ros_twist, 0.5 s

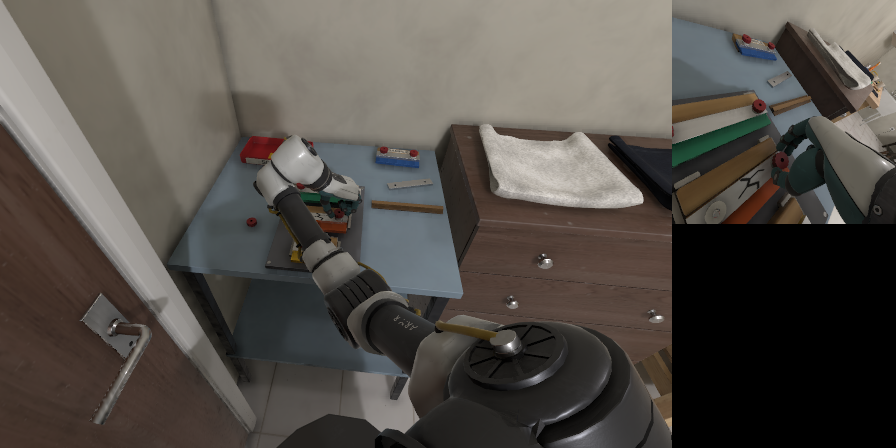R 509 -438 60, 1 0 -100, -26 -97 -1, 25, tips 15 28 124, 24 67 125, 6 68 124, -10 41 65, -21 39 59. Base. Head -39 44. Camera 70 -56 611, 53 -45 -72, -63 -77 2

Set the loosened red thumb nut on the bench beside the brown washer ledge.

twist: {linear: {x: -0.001, y: -0.001, z: 0.002}, angular: {x: -0.01, y: -0.01, z: -0.07}}
gripper: {position: 0.007}
thumb: {thumb_x: -0.001, thumb_y: 0.003, thumb_z: -0.001}
index: {index_x: -0.001, index_y: -0.009, index_z: -0.001}
middle: {middle_x: 0.000, middle_y: -0.007, middle_z: 0.001}
ring: {ring_x: 0.000, ring_y: 0.000, ring_z: 0.002}
little: {little_x: -0.001, little_y: -0.002, little_z: 0.000}
cmd_vel: {linear: {x: 0.000, y: 0.000}, angular: {z: 0.000}}
head: {pan: 0.00, tilt: 0.00}
